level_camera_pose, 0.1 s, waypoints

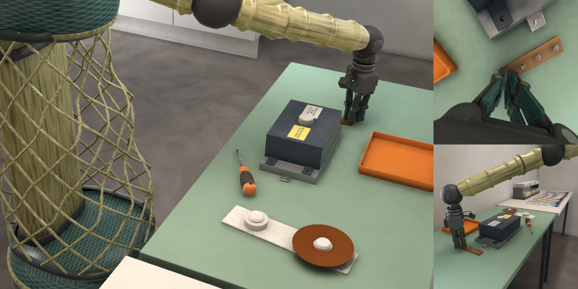R 425 856 1500, 0 100 0, -35 0 94, 8. Camera 1701, 2 54 84, 100 -3 0
R606714625500600500465500594008

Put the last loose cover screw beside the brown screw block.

R606714625499600501465499593022
